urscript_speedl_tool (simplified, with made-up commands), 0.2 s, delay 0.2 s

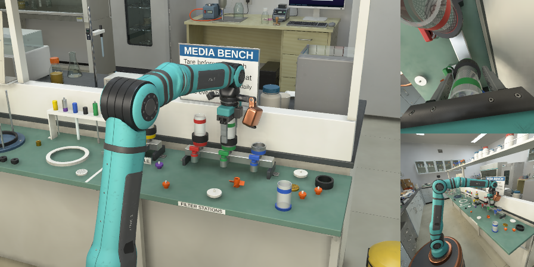R 94 672 1590, -1 100 0, 46 0 89, 68. Camera 796, 0 38 92, 100 1 0

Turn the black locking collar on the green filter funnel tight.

speedl(in_tool([0.000, 0.000, 0.000, 0.01, 0.01, -0.63]), a=5)
rq_move(97)
